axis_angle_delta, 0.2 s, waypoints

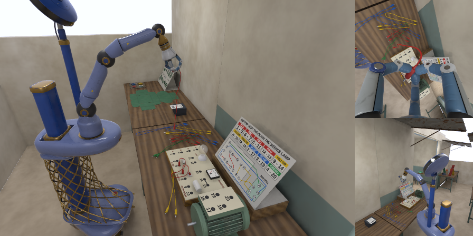R 601 138 569, 39 10 -92, 76 -60 26, 7, tips 0 -14 131, 8 7 131, -7 8 130. Base. Camera 641 -1081 909, -2 88 -48, 100 3 1

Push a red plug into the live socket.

position: 0.0 0.0 0.0; rotation: 0.21 0.20 -0.96 0.1; gripper: 0.0; thumb: 0.0 0.8 -0.5; index: -0.6 -0.7 -0.5; middle: 0.4 -0.7 -0.5
base: 0.0 0.0 0.0
